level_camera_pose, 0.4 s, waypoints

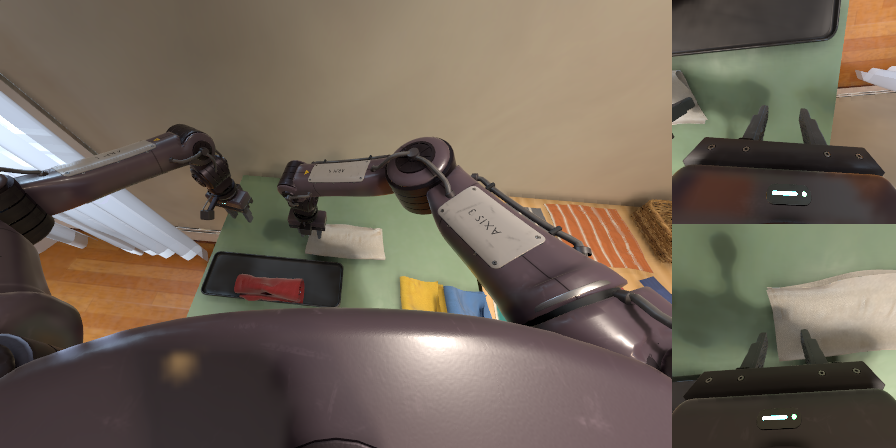R -84 685 349, 1 100 -1, 99 -1 -12, 47. L -301 615 377, 0 100 0, -96 0 27, 44. Base. Head 0 60. Camera 1508, 0 87 49, 100 0 0
R479671337501600499599499488047 L425654344500600500404500527044 B500500500 E500500

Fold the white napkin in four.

R479679337 E500499
